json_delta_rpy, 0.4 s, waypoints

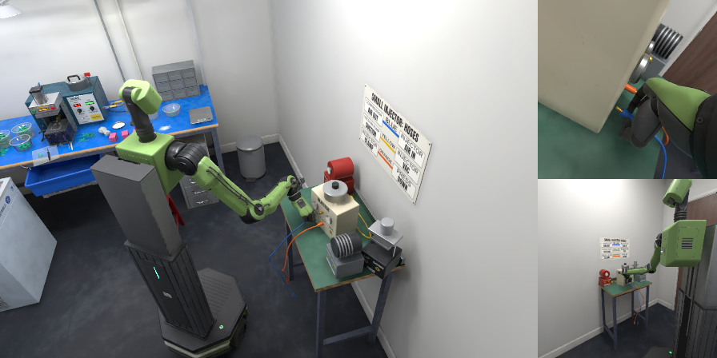R 357 -557 834, 10 -14 -98, -59 -81 6, 2, tips 18 34 106, 18 57 107, 7 45 62, -10 44 56. Base. Camera -772 -934 2131, 68 35 -65, 40 -91 -7

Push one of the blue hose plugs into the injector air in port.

{"arm": {"position": {"x": 7.4, "y": -4.4, "z": 1.7}, "rotation": {"roll": -0.1, "pitch": -0.1, "yaw": 0.2}, "grip": 0.00, "thumb": {"thumb_x": 1.3, "thumb_y": 9.8, "thumb_z": -4.3}, "index": {"index_x": 2.1, "index_y": -10.7, "index_z": -6.8}, "middle": {"middle_x": 0.0, "middle_y": 0.1, "middle_z": -0.1}, "ring": {"ring_x": 0.0, "ring_y": 0.0, "ring_z": 0.1}}}
